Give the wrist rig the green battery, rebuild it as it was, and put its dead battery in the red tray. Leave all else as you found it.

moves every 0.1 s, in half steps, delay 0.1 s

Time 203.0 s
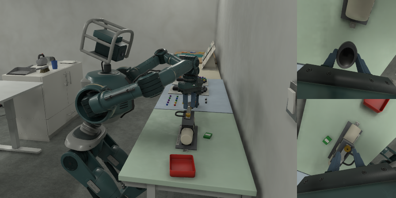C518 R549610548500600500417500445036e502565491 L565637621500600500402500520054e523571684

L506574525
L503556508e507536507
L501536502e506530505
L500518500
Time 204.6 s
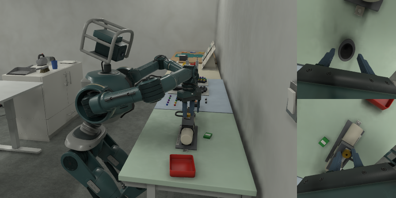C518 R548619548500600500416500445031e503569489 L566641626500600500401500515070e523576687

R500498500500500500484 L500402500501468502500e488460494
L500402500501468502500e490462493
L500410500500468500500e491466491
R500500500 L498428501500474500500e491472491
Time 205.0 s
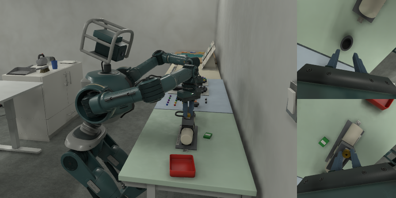C518 R548619548500600500416500445024e503569489 L566620626500600500400500492037e520568686

L499450498500476500500
L500474500500454500500
R500500500500492500500 L500492500500426500500
R500500500500454500500 L500500500500412500500
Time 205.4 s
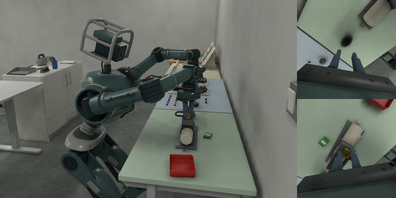C518 R548619548500600500417500444024e503570489 L566610626500600500411500455034e519563684

R500500500500412500500 L502502499500414500500e495486496
R500500500500390500500 L500502500500444500500
R500500500500388500500 L500500500
R500500500498388501500
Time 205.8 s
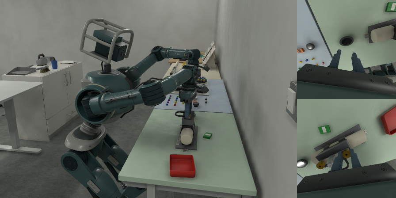C518 R548619548500600500476500403024e504573488 L566611626500600500436500423034e518562684

R500500500498388501500e503508500
R500500500497388500500
R500500500497394500500
R500500500498432501500
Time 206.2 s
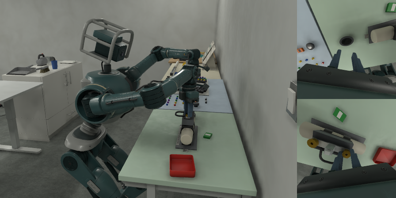C518 R548619548500600500545500411024e504575488 L566611626500600500436500423034e518562684

hold
hold
hold
R500500500499500498510
R500500500499500498507
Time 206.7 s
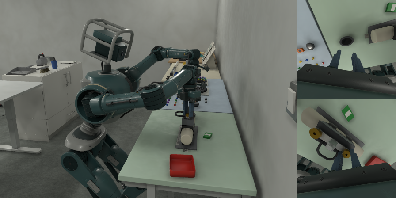C518 R548619548500600500562500422024e505576488 L566611626500600500436500423034e518562684

hold
hold
R497500492
R492500479
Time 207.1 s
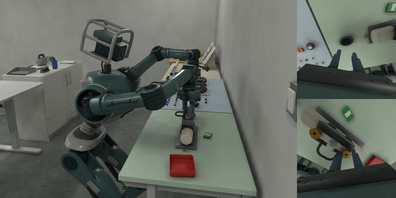C518 R548619548500600500562500422031e505576488 L566611626500600500436500423034e518562684

R495500469
R503500466
R517500466
R532500465
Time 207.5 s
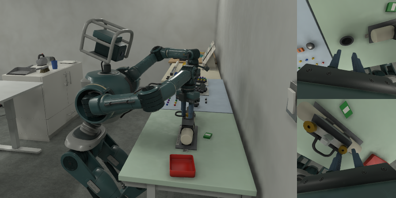C518 R545619544499600500563501423032e503577484 L566610627500600500436500423034e518562684

R540500484
R536500509
R531502522
R525502529
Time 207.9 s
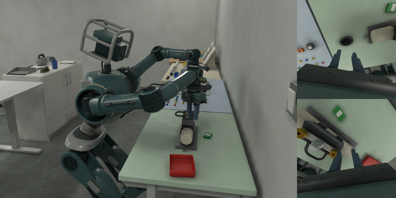C518 R553619541500600499562500422030e504577486 L566611626500600500436500423034e518562684

R515502531
R503502535
R487502537
R472502533
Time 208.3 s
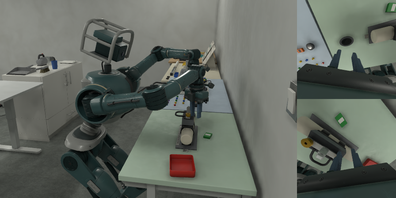C518 R556619546501600500562499422030e506577490 L566611626500600500436500423034e518562684

R467502512
R463502492
R467500477
R475500471
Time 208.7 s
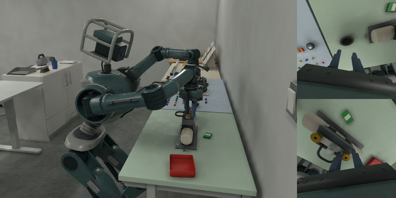C518 R549619548501600500562500422031e506577489 L566611627500600500436500423034e518562684

R487500468
R500500466 L500500500
R516502464
R532502465
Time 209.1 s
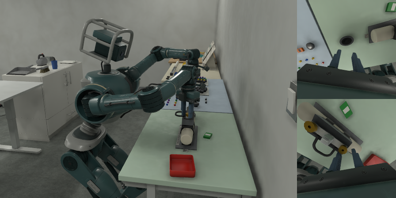C518 R545619544499600501563501423032e503578484 L565610627500600500436500423034e518562684

R540502484
R536502509499502498500e513494522
R531502522e515492528
R526502526
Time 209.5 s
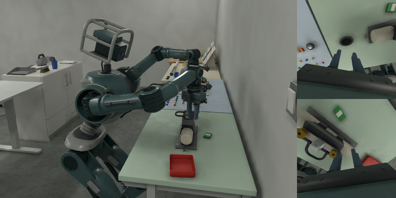C518 R553619540500600499562500422030e503577485 L566610626500600500436500423034e518561684

R515502531
R500502534
R486502535
R472502533
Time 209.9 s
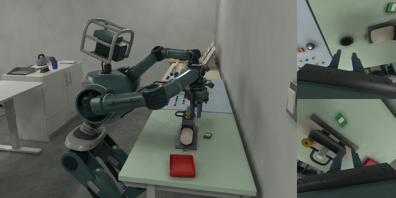C518 R556618545501600499562499421030e506576490 L566611626500600500436500423034e518562684

R466502514
R464502494
R467502477
R473500470
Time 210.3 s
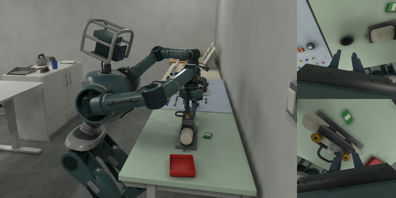C518 R548619548501600500562500422031e505576488 L566611627500600500436500423034e518562684

R487500468
R501500467
R516500464
R530500463
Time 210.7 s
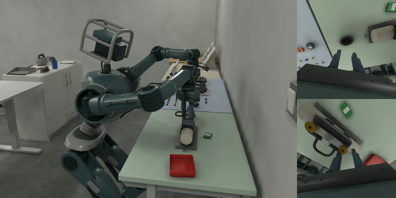C518 R545618544499600500564501423032e503577484 L565610627500600500436500423034e518562684

R540502481
R537502508
R531502522
R525502529
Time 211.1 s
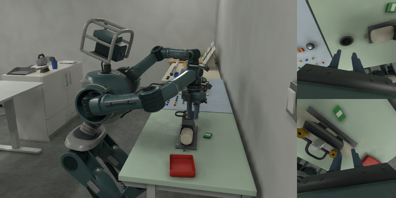C518 R553618541500600499562500422030e504577486 L566611626500600500436500423034e518562684

R515502531
R500502532
R484502533
R471502528
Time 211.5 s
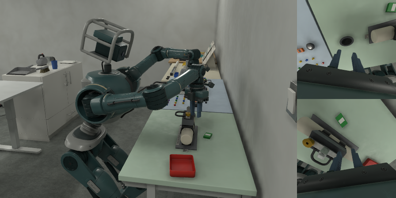C518 R556618546501600500562499422030e506577490 L566611626500600500436500423034e518562684

R467502512
R458502500
R469502490
R485500496
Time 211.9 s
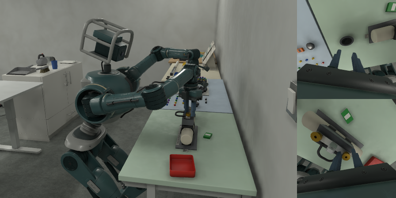C518 R548618548501600500562499422031e505577488 L566611626500600500436500423034e518562684

hold
hold
R500500500500500500469
hold
hold
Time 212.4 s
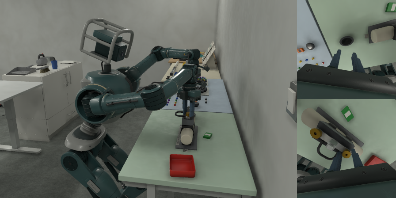C518 R548618548500600500562500422030e505577488 L566611626500600500436500423034e518562684

hold
hold
R500498500
R500494500
hold
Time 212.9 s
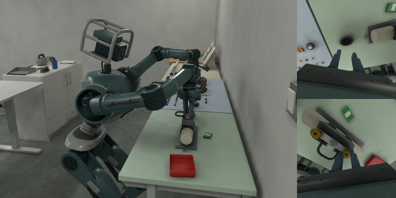C518 R548618548500600500562500422022e505577488 L566611626500600500436500423034e518562684

hold
hold
R500478500 L493498473500494500503
R496456498500502500500e493472505 L486496443500490500500
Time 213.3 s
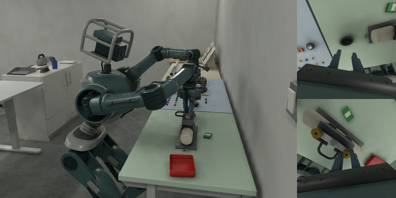C518 R548618548500600500562500422022e505576488 L566611626500600500436500423034e518562684

R475452486500510500500 L482492417500486500500
R450468472500520500500 L479492402500482500500
R432506463501530502500 L475492393500480500500e524464427
R425544460501536502500 L474490391499480498500e519464420
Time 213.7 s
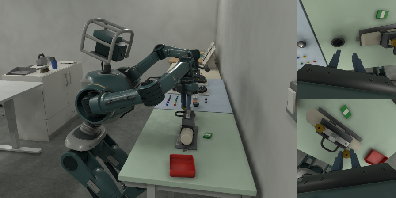C518 R541609544501600500554499416022e499572482 L562609608500600501446500416037e524555669

R428570461501536502500 L475490393499482498500e517470417
R433578462500536500500 L476492394498482501500e514476414
R436580465500536500500 L476498394498482501500e513480412
R437582467500536500500 L476508401500482500500e511488416
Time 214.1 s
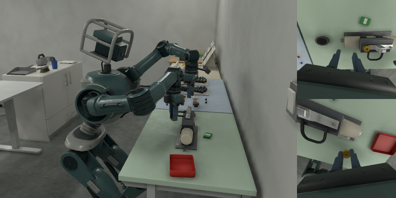C518 R527622537500600500532500405022e492577471 L557607587500600500457500410037e527550656

R442584467501534502500 L486536432500488500500e513502442
R449586470501530502500 L493562466498494501500e513516471
R464580481500522500500 L499558488497498500500
R481572491 L499540498
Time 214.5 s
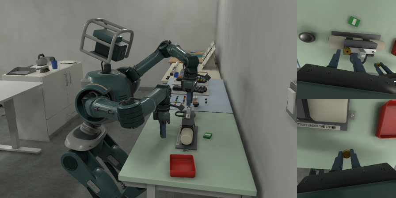C518 R513642530500600500506500400022e482587461 L553616572499600500466500406037e530551642

R495552496500504500500 L500518500
R499534498
R500516500
R500506500
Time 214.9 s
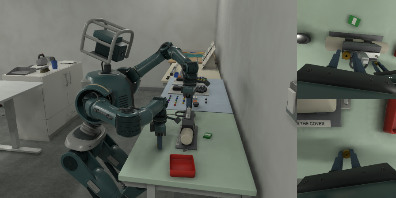C518 R512652529500600500502500400022e482591460 L553620572500600500465500406037e530551642

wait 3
R500504500
R500502500500500500512 L500498500500500500494
hold
hold
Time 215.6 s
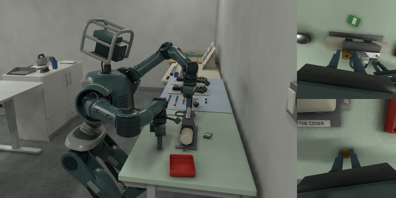C518 R512652529500600500502500400023e482591460 L553619572500600500465500406033e530551642

hold
R500494500 L500500500500500500485
R500476500e500478503
R502454499500500500534e496468501
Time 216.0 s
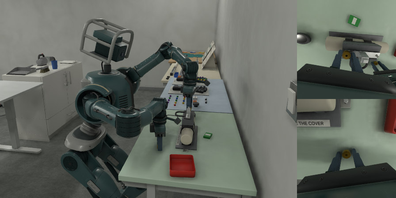C518 R512651529500600500502500400034e482590460 L553619572500600500465500406024e530551642

R503436493500504500500
R504424482500510500500
R509420464500520500500 L500500500500500500490
R512422447500528500500 L500500500500492500500
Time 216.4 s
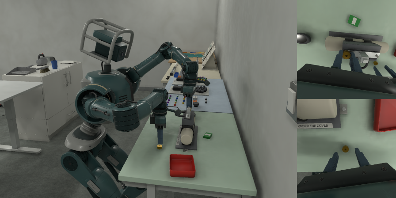C518 R512639527500600500499500400056e479585460 L553619572500600500465500406023e530551642

R514426441500532500500 L500500500500454500500
R513428439500532503500 L500500500500412500500
R514428441500532503500 L500500500500390500500
R514432443500532500500 L500500500500388500500e477468482
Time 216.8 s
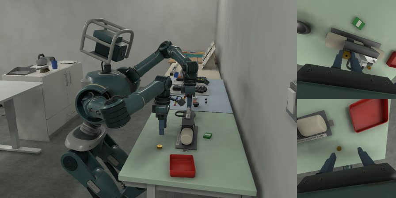C518 R515623515500600500477500403068e471580456 L553619572500600500497500400023e529549641

R511446453500524500500 L500500500500388500500
R507464468500516500500 L500500500500388500500
R504482485 L500500500500388500500e486486490
R502494496499504498500 L500500500500396500500
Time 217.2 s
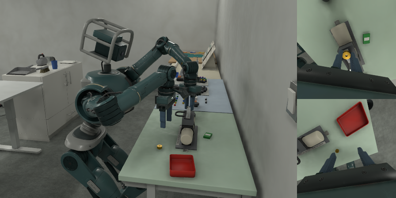C518 R518611506500600501460500408068e466577455 L553619572500600500572500431023e524543638

L500500500500434500500
L500500500500474500500
hold
hold
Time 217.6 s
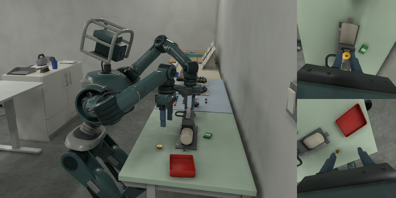C518 R518610505500600500458500409068e466577455 L553619572500600500597500474023e522541636

L500500500500502500510
L500500500500502500508
hold
hold
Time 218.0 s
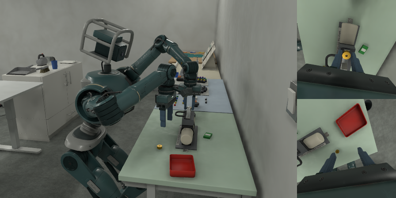C518 R518610505500600500458500409068e466577455 L553619572500600500597500474031e522541636

L500500503
L496500515
L491500526
L484498526
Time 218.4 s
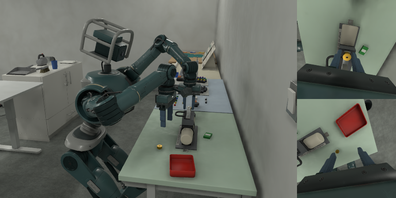C518 R518611505500600500458500409068e466577455 L553619574500600500596500474032e522541637

L474500521
L462500512501500502500
L459500497
L470498479
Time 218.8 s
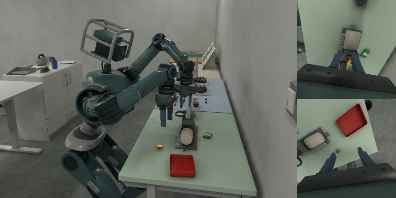C518 R518610505500600500458500409068e466577455 L548619578501600501597500475031e519538642

L480500465
L490500458
L499500461
L514500468
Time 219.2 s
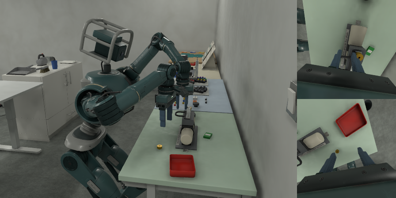C518 R518610505500600500458500409068e466577455 L544619572499600501597501475030e519538637

L527500473
L541500488
L540500504
L531500520
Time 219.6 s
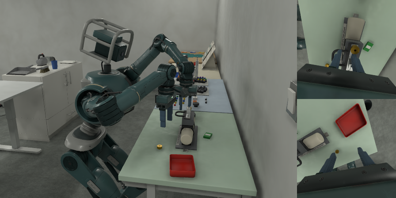C518 R518611505500600500458500409068e466577455 L548619568499600499596501473031e521540634

L523500535
L510500542
L501500536
L488500528
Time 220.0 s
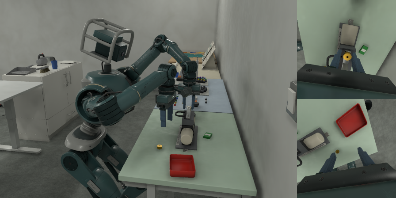C518 R518610505500600500458500409068e466577455 L553619574500600499597499474032e522541638

L475502523
L462502512
L459502497
L470500479
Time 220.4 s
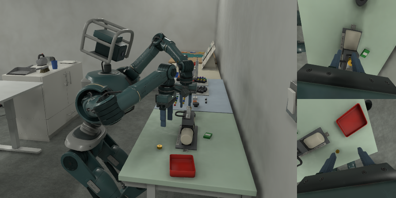C518 R518610505500600500458500409068e466577455 L548619578501600500597499475032e519539642

L480500465
L490500458
L499500461
L515500470
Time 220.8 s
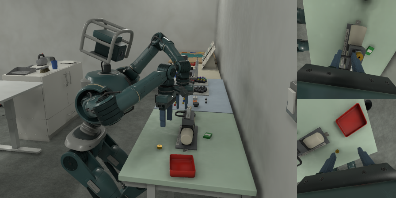C518 R518610505500600500458500409068e466577455 L544619573500600501597501475030e519538639

L529502475
L541502488
L540502504
L530500521
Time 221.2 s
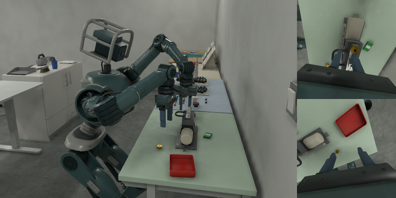C518 R518611505500600500458500409068e466577455 L548618568499600499596501473031e521540634

L522500534
L509500540
L501500536
L487502529
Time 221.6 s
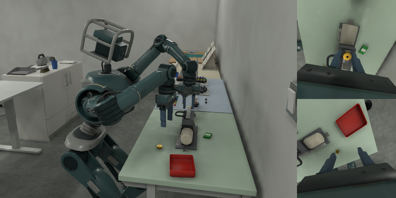C518 R518611505500600500458500409068e466577455 L553618574500600499597499474032e522541638

L475502523
L462502512
L460502496
L470500479
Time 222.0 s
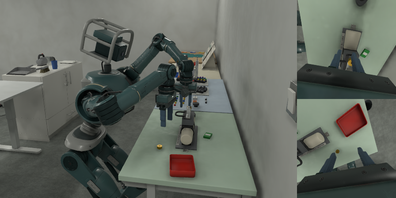C518 R518610505500600500458500409068e466577455 L548618578501600501597500475031e519538643

L480500465
L489500457
L499500461
L513500471
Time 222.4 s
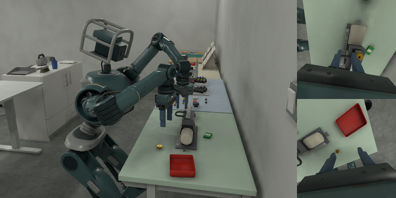C518 R518610505500600500458500409068e466577455 L544618572499600501597501474030e519538637

L528500477
L539502492
L535502504
L536500519
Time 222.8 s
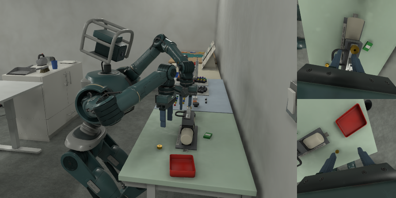C518 R518611505500600500458500409068e466577455 L548618567499600499596500473031e521540635

L529502531
L514500520
hold
hold
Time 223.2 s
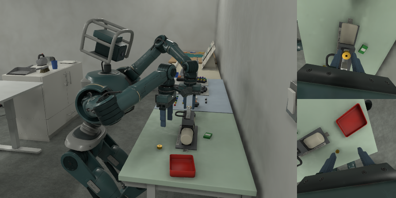C518 R518610505500600500458500409068e466577455 L553618572500600500597500474031e522541637

L500500500500500500469
hold
hold
hold
